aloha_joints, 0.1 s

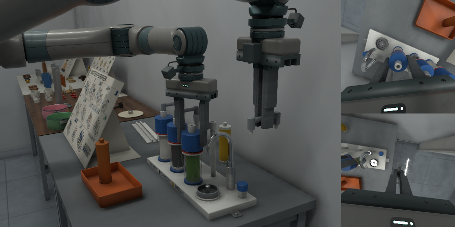R joints 115 22 -123 63 -59 82 14, 753 -220 253, 0 0 -100, 30 -95 0, 10. L joints 91 13 -89 83 90 -92 118, 650 5 143, 0 1 -100, -75 66 1, 57. Torso joints 636. Base. Camera 476 -869 468, 13 95 -27, 99 -15 -4
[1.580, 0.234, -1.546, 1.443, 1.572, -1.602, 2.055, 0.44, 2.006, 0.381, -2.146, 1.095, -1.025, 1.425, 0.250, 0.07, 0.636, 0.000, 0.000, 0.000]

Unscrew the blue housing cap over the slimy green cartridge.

[1.574, 0.234, -1.540, 1.442, 1.569, -1.606, 2.525, 0.52, 2.005, 0.381, -2.147, 1.097, -1.026, 1.423, 0.251, 0.00, 0.637, 0.000, 0.000, 0.000]
